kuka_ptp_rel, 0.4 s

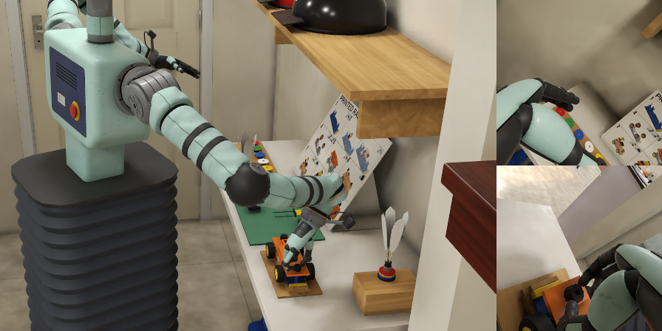R joints 14 68 -31 88 127 -137 -118, 269 -486 855, 0 1 -100, -100 -6 -1, 12, tips 14 22 91, 14 57 92, 6 37 62. L joints -44 125 10 123 97 29 86, 429 297 1106, 35 -90 -26, -84 -42 34, 81, tips 13 10 103, 18 -89 104, 3 -89 105. Torso joints 333. Base. Camera -619 -1516 1747, 53 74 -42, 82 -57 3

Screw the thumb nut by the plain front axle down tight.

R: PTP_REL {A1 -1.36, A2 -0.61, A3 0.14, A4 4.71, A5 -6.35, A6 -2.69, A7 -7.31}
R: GRIP(12.5)
L: PTP_REL {A1 -0.27, A2 0.21, A3 0.19, A4 -0.16, A5 -0.10, A6 0.13, A7 0.18}
